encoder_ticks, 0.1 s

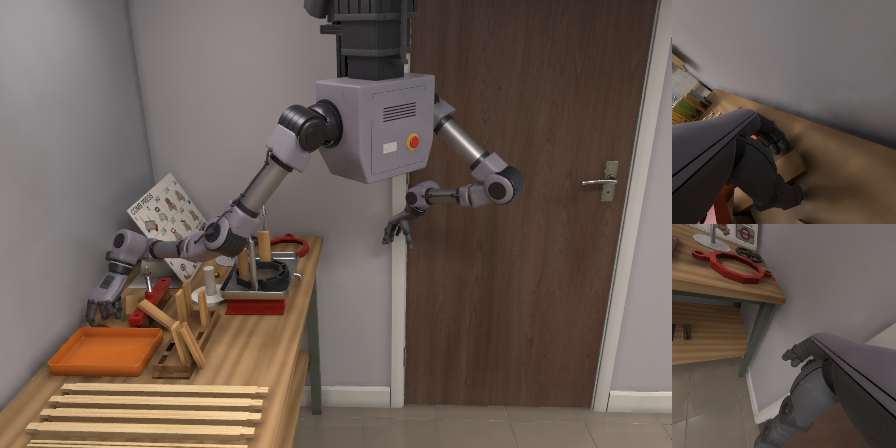R joints -57 12 136 10 -46 8, 162 -270 31, -9 14 -99, 100 2 -9, 96, tips 15 -12 123, 26 105 124, 5 106 125, -16 106 122, -40 102 103. L joints 14 35 58 -3 -81 98, 387 679 17, 0 -1 -100, 32 -95 1, 53, tips 15 -13 124, 24 -81 125, 5 -81 125, -11 -40 66, -27 -38 60. Torso joints 671. Base. Camera -1087 1084 815, 71 -61 -36, -66 -75 -3
1396,2179,3597,2159,1529,2145,96,15,-12,123,26,105,124,5,106,125,-16,106,122,-40,102,103,2207,2444,2710,2019,1131,3160,53,15,-13,124,24,-81,125,5,-81,125,-11,-40,66,-27,-38,60,671,0,0,2048

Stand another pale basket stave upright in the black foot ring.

1396,2181,3597,2159,1530,2146,96,15,-12,123,26,105,124,5,106,125,-16,106,122,-40,102,103,2211,2438,2694,2012,1144,3162,52,15,-13,124,24,-81,125,5,-80,125,-11,-40,66,-27,-37,60,671,0,0,2048
